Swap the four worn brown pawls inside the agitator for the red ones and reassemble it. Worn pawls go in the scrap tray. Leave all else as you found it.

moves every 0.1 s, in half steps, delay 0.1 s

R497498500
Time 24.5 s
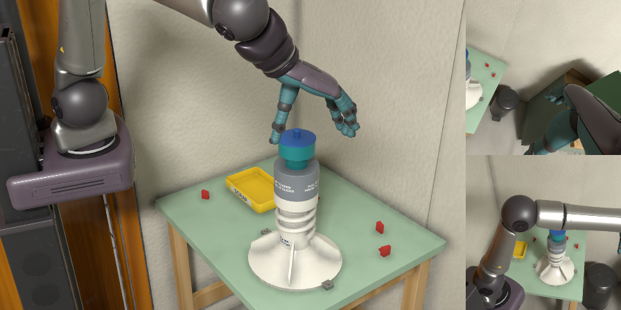C529 R525598440500600500596500529096t515488623i521606624m504606625r487607622l472604602e434530485

B504497500
B515490500
B529481500
B540474500
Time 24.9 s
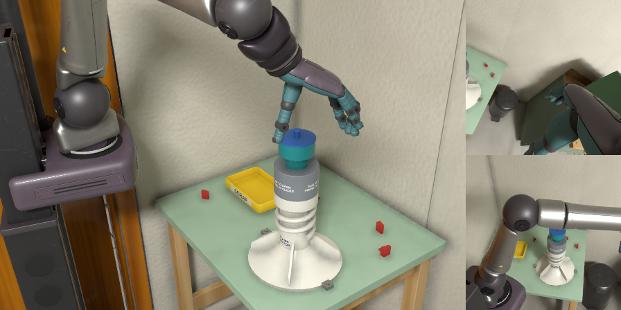C529 R528597439501600500596500529096t515488623i521606624m504606625r487607622l472604602e436530484

B544471500
R503502500 B540474500
B529481500
B514491500
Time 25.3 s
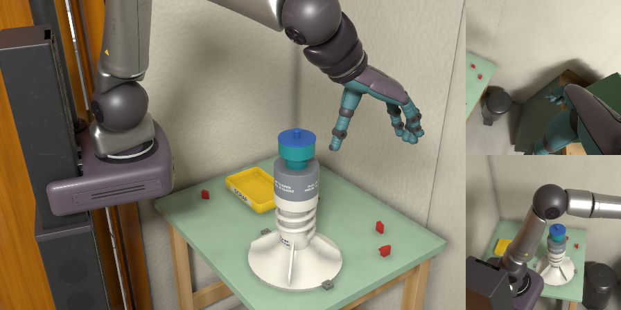C529 R550598433500600500596500529096t515488623i521606624m504606625r487607622l472604602e456530479

hold
hold
hold
hold
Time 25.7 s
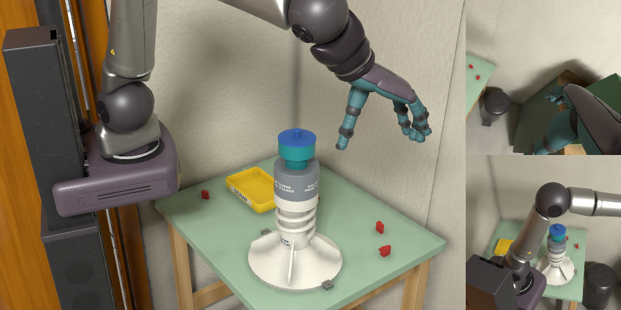C529 R550597432500600500596500529096t515488623i521606624m504606625r487607622l472604602e459530478

hold
hold
hold
hold
Rt500498499i500503498m500501499
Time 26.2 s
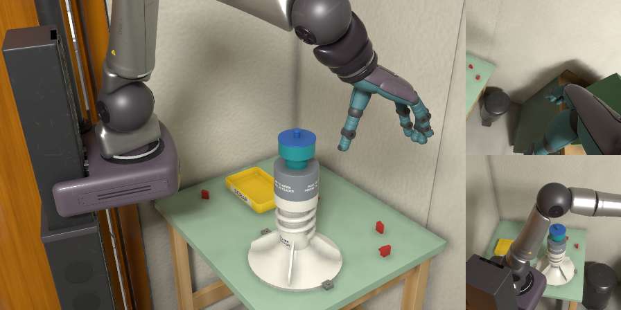C529 R551598432500600500596500529096t515488623i521606624m504606625r487607622l472604602e460530477

Rt500491496i500511495m500507497r500504498l500501499
Rt499484491i500521487m500515491r500511494l499507495
Rt499480486i500521485m500519487r500517489l498514489
Rt498484487i500516486m500513489r500517488l498518485
Ri500508491m500511491r500511491
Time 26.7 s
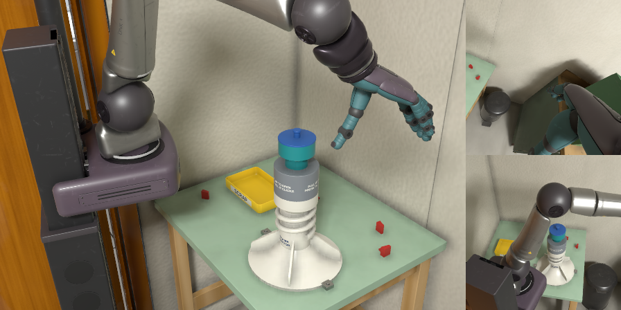C529 R551598432500600500596500529096t514473615i521623616m504620617r487617616l471609599e460530477

Ri500504495r500508493
Rt502499499l499505494
Rt502502502i500495504m500496503r500496503l501497503
R496500509t502510508i500488510m500488510r500488510l502489510
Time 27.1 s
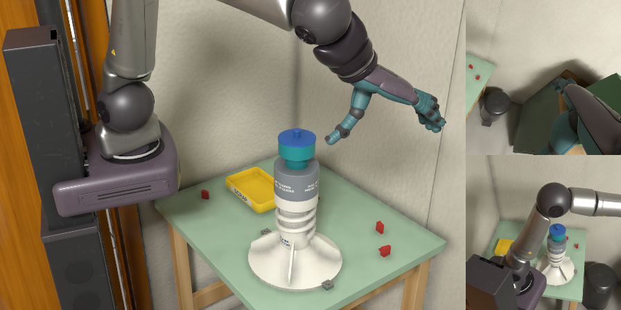C529 R551598432500600500596500529096t513464607i521630607m504630609r487630606l470623587e460530477

R494500523t500512510i500488510m500488510r500488510l502490510
R488508551t500511508i500488509m500488509r500488509l501491508
R483518582t500507505i500491506m500494504r500494504
R477532611500498500500t500505503m500494504r500494503l500495503
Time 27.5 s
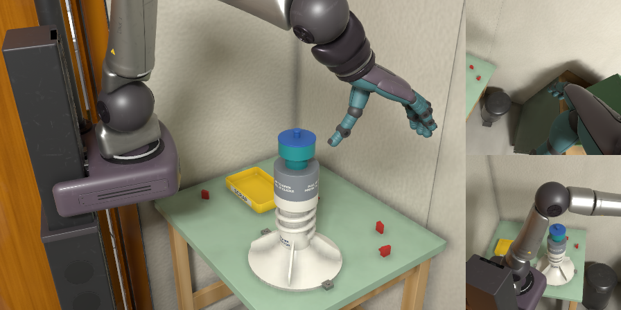C529 R550598435500600500596500529096t515475616i521618617m504618619r487617616l472613596e459529479

R472540635500496500500t500504502i500495503m500495503l500497502
R465544648499494502500t500505502m500496502
R463546654499490502500t500506502i500493502m500495501r500499501
R462546655499488502500t500495497i500499500m500499500
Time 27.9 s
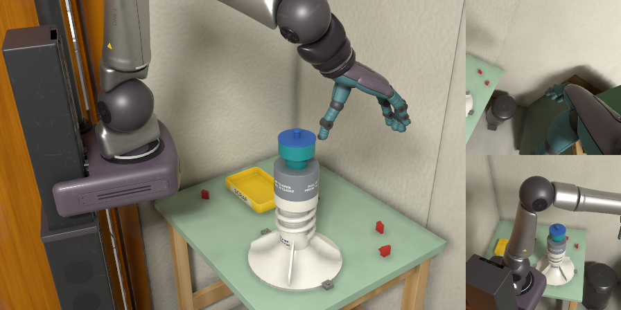C529 R547604454500600500595500531096t515481620i521611622m504611623r487612619l472608599e452525489

R462546655499486502500t500501501
R462546655499484502500t500517504i500493502m500496501
R461546654500482500500t501538506i500482505m500490502
R461544654500480500500t500498500i500502500m500501500
